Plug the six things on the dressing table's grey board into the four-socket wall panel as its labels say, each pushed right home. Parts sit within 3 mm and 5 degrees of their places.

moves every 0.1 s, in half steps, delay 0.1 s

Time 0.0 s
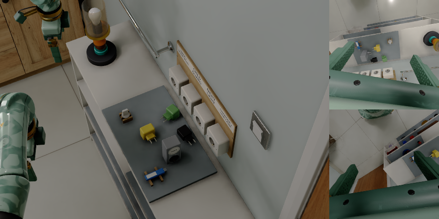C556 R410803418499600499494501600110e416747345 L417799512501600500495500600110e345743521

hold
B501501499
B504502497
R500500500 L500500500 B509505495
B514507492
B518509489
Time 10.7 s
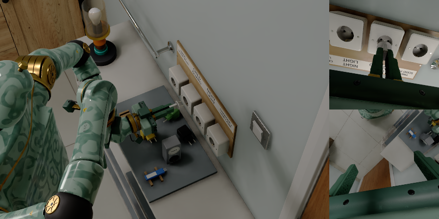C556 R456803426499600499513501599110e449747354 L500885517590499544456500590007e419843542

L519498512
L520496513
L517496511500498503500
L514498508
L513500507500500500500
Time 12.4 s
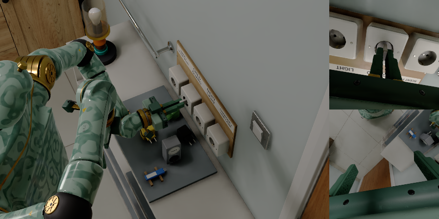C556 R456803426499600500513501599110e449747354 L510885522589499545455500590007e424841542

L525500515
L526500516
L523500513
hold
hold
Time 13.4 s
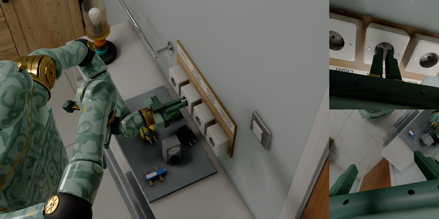C556 R457803426499600499513501599110e449747354 L511885523589499545455500589007e424841542

hold
hold
L496500499500500500519
hold
hold
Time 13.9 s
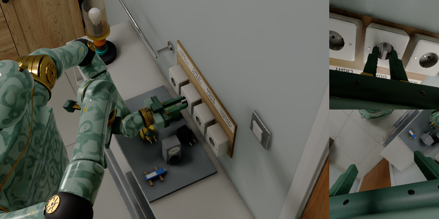C556 R457803426499600499513501599110e449747354 L510885523589499545455500589026e424841542

L499498499
hold
hold
hold
L485500486497492506540
L473502473493482513540
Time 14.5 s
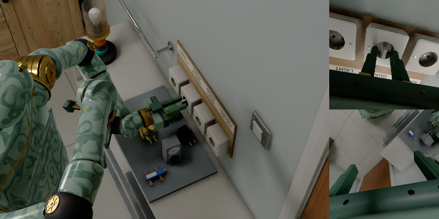C556 R456803427499600499513501599110e449747354 L509885522588501547453500588034e423842542

L474502460487466520540
L482502451479450529517e506570432
L488504445473442532500e511584402
L488504442469440531500
L488506442464440527500
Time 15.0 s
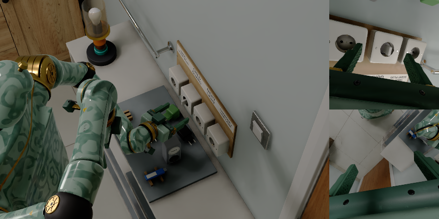C556 R457803426499600499513501599110e449747354 L504886509557533575420500561082e424860521

L489508441461440521500
L492512441462438514500e520544309
L495518438464436510500e527516302
L496530436465434506500e540484317
L500540435466434501500e556460356
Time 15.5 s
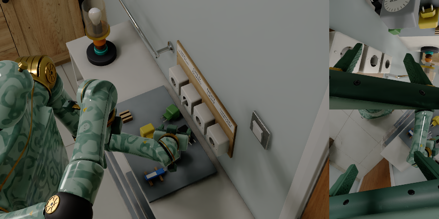C556 R457803426499600499513501599110e449747354 L502892493504566575400499506082e431868473

L507554436473434497500e567448404
L512560443479436494500e570444442
L507554466484454494500
L501544487491472495500
L497524500496488496500
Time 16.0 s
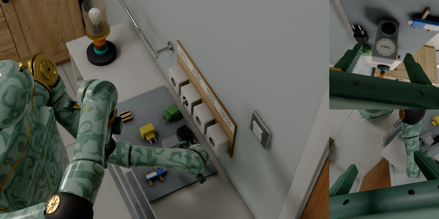C556 R457804426499600499513501599110e449747354 L503906481474578557408499460082e445857459

L499508501
hold
hold
hold
hold
L493514510
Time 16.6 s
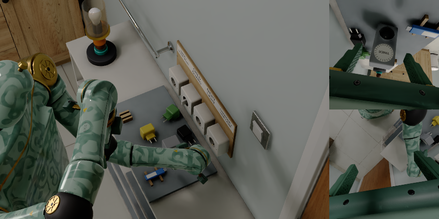C556 R457803426499600499513501599110e449747354 L503907481474579556409500459082e445857459

L487530520
L481542529
L482544532499500501500
L483546533
L486542530500500500500
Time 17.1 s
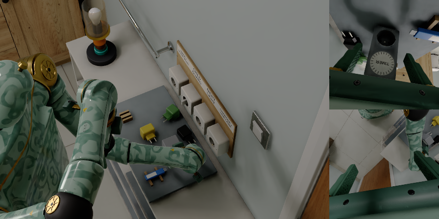C556 R456803426499600500513501599110e449747354 L499918488474579555409499458082e442861466

L488536527
L488530522
L493518513
hold
hold
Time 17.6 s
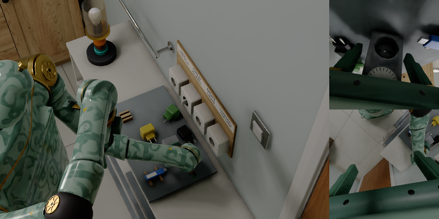C556 R457803426499600500513501599110e449747354 L497924493474579555409499458082e441862470

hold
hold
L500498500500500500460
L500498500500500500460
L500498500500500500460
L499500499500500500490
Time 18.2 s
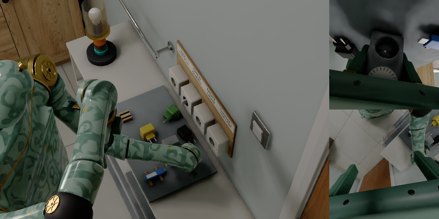C556 R457803426499600499513501599110e449747354 L497924493474579556409499458056e441862470

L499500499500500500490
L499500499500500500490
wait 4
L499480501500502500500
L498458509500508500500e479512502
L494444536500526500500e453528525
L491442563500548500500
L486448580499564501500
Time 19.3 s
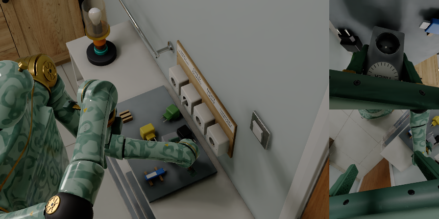C556 R457804426499600500513501599110e449747354 L496915498482580558404499471056e432868474

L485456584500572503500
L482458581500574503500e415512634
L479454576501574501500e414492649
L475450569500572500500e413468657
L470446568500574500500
